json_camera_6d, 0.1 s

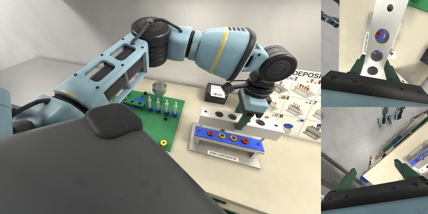R 425 161 -21, 0 73 68, -67 -51 55, 110. L 275 46 459, 0 74 68, 29 -65 71, 52. Base. Head 48 43. Camera 1409, 0 -74 -68
{"right": {"position": [0.425, 0.161, -0.021], "rotation": [-0.747, 0.451, -0.489, -0.665, -0.509, 0.546], "gripper": 0.110}, "left": {"position": [0.275, 0.046, 0.459], "rotation": [-0.958, -0.198, 0.208, 0.287, -0.648, 0.705], "gripper": 0.052}, "base": [0.000, 0.000, 0.000], "head": [0.842, 0.744]}

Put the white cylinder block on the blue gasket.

{"right": {"position": [0.424, 0.162, -0.021], "rotation": [-0.747, 0.451, -0.489, -0.665, -0.509, 0.546], "gripper": 0.110}, "left": {"position": [0.275, 0.052, 0.465], "rotation": [-0.958, -0.199, 0.208, 0.287, -0.648, 0.705], "gripper": 0.040}, "base": [0.000, 0.000, 0.000], "head": [0.841, 0.745]}
